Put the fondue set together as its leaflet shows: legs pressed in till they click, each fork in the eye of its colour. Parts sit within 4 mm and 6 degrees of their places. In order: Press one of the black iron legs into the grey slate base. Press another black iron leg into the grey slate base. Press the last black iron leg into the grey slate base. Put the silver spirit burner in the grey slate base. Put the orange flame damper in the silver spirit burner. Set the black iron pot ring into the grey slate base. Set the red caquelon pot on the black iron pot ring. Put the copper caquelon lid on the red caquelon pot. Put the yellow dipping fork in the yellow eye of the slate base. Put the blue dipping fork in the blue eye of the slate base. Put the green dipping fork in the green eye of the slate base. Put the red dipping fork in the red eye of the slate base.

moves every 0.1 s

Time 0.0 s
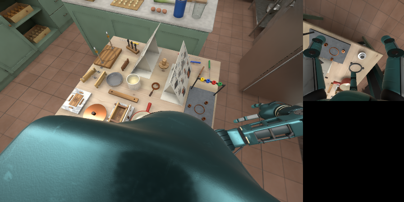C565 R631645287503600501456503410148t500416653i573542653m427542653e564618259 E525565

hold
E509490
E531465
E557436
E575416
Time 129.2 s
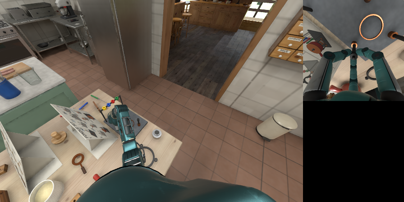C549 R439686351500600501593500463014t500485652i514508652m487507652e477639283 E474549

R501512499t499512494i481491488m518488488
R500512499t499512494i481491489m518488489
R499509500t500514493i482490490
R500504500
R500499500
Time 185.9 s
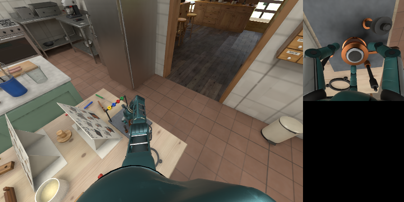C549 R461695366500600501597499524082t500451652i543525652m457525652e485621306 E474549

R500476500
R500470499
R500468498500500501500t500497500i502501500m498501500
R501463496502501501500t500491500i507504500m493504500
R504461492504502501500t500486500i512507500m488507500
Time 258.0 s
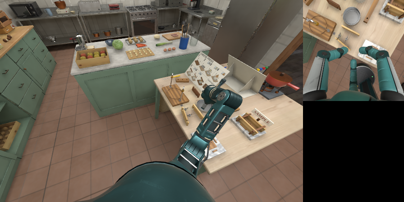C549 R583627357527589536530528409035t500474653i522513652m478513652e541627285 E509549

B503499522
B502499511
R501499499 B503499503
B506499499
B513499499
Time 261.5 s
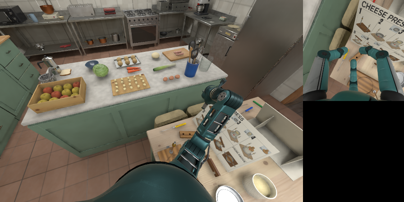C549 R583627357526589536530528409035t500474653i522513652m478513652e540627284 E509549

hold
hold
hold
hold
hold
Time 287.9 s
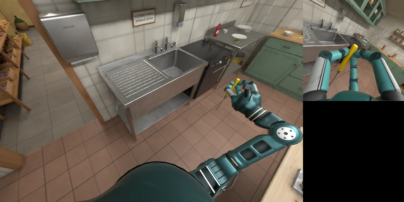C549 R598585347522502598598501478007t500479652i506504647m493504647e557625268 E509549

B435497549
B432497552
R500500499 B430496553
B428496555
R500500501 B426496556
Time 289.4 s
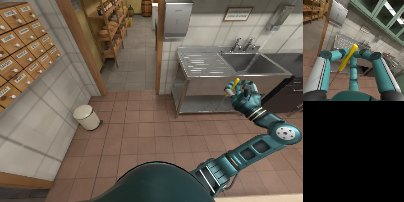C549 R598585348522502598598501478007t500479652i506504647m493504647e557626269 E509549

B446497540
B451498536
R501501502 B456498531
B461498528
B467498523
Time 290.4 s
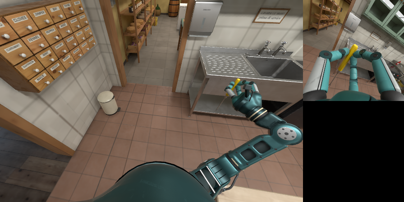C549 R598585348522502598598501478007t500479652i506504647m493504647e556625267 E509549

B492499503
B484499505
B475499504
B466499502
B457500501
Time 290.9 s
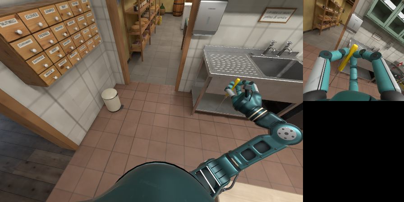C549 R598586347522502598598501478007t500479652i506504647m493504647e556625268 E509549

B450500502
B444500505
B439500507
B435500507
B431500509
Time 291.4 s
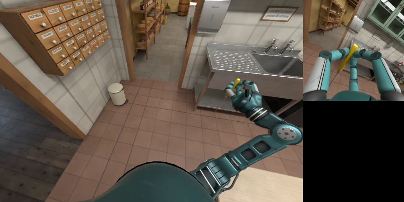C549 R598586347522502598598501478007t500479652i506504647m494504647e555625266 E509549

B429500510
B428500511
B428500512
B429500513
B432500513
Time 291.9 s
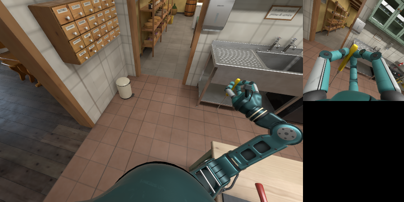C549 R598585348522502598598501478007t500479652i506504647m493504647e556625270 E509549

B435500512
B440500512
B446501511
B453501510
B459501510
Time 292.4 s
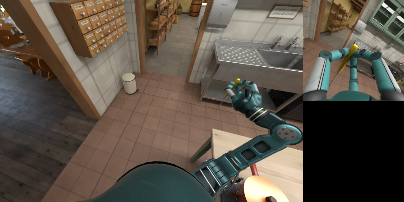C549 R598585348522502598598501478007t500479652i506504647m493504647e556625269 E509549

B467500510
B476501508
B485501504
hold
B494501495
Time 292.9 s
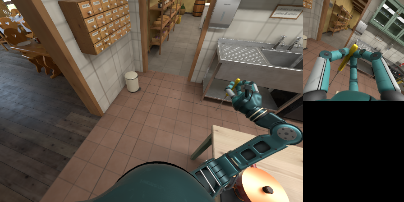C549 R598585348522502598598501478007t500479652i506504647m494504647e556625267 E509549

B488501482
B478501468
B469502456
R501496491 B460502445
B454503437
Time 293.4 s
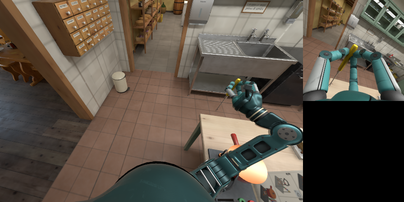C549 R598585347522502598598501478007t500479652i506504647m494504647e555625270 E509549

B450504431
B447504426
R499500500 B446504425
B446504425
B448504427
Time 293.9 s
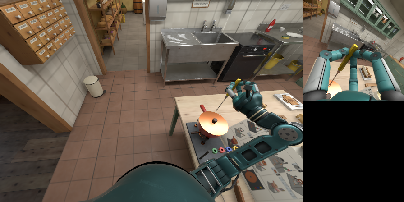C549 R599586347521502598598501479007t500479652i506504647m494504647e555625271 E509549

B452503433
B458503441
R497501504 B465502451
B473502463
R498501504 B482501476
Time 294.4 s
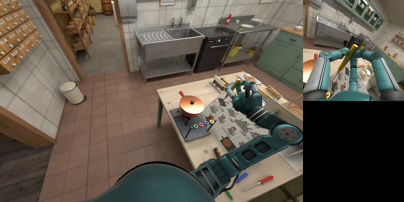C549 R598585347521502598598501479007t500479652i506504647m493504647e555625269 E509549

B492501489
R499501505
hold
hold
hold
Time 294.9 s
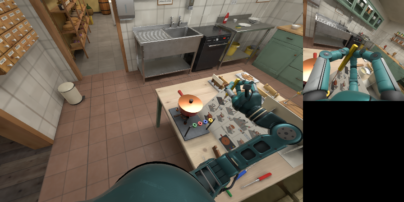C549 R598586347521502598598501479007t500479652i506504647m494504647e555625266 E509549

hold
hold
hold
hold
R499512506 B500500500
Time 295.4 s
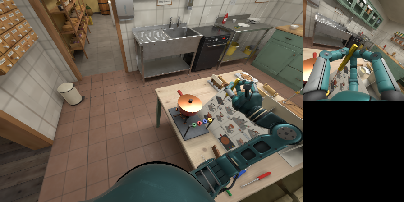C549 R598586348522502598598501478007t500479652i506504647m494504647e556625266 E509549

R499523509
R499531508
R500531506
R500526504
R500518502
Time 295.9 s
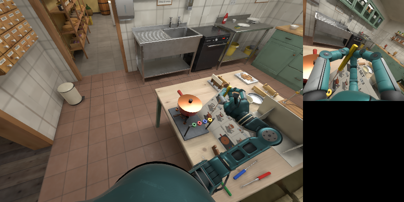C549 R598600351521502598598501479007t500479652i506504647m494504647e550630266 E509549

R500511500
R500506500
hold
hold
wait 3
R504505498
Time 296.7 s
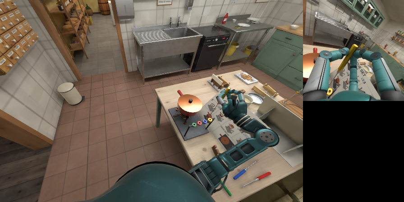C549 R598603351522502598598501478007t500479652i506504647m494504647e549631266 E509549

R508511497
R510515497
R509515498
R505516498
R502517499
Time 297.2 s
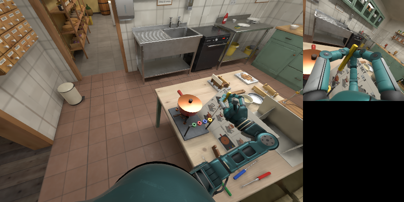C549 R602610350521502598598501479007t500479652i506504647m494504647e550631265 E509549

R500515499
R499512500
R500506500
R500502500
hold
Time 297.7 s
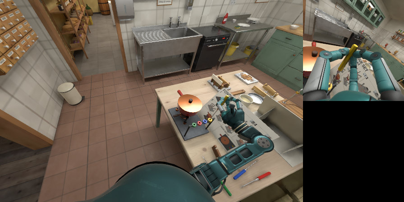C549 R602615350522502598598501478007t500479652i506504647m494504647e549632264 E509549

hold
R500508500
R500519500
R499535500
R499546500
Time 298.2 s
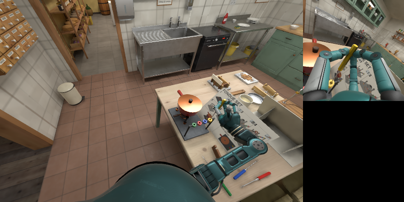C549 R602625350522502598598501478007t500479652i506504647m494504647e547633263 E509549

R499551500
R500549499
R500538499
R500525500
R500517500499500500500
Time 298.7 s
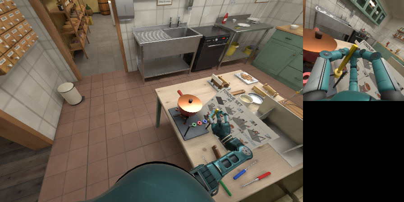C549 R602645350522501598598501478007t500479652i506504647m493504647e547633263 E509549

R499516500
R499510500
R500504500
hold
hold
Ri483490487m517490487
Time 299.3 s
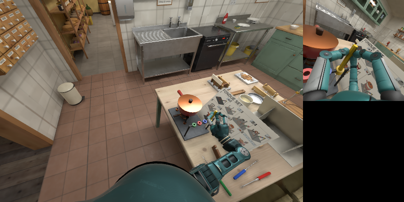C549 R602649350521502598598501479007t500479652i506504647m493504647e548633264 E509549

Rt500519491i490494493m510494493
Rt500506497i505503501m496503501
Rt500496500i515509505m485509505
Rt500495500i517510506m483510506
Rt500495500i516509505m484509505
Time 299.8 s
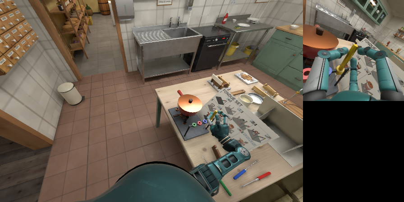C549 R602649350521502598598501478032t500475652i521512652m479512652e548633264 E509549

Ri506504502m494504502
Rt500500501i501500500m499500500
hold
Rt500501500i498499500
Rm501499500
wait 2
R497500488
